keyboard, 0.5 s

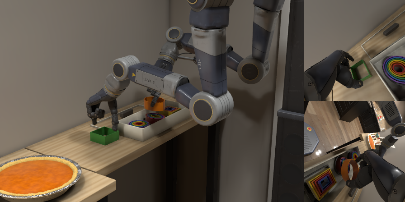R 8 523 1639, -33 94 7, -19 0 -98, 44, tips 15 6 125, 15 86 125, 7 45 62, -10 43 56, -22 42 51. L -157 554 1486, 0 100 0, 78 0 -62, 50, tips 15 -2 124, 15 -92 125, 6 -44 74, -10 -40 66, -21 -39 60. Base. Camera 611, 0 31 95, 100 1 0

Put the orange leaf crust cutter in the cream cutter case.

R> d2 f4 s23 q10 x15
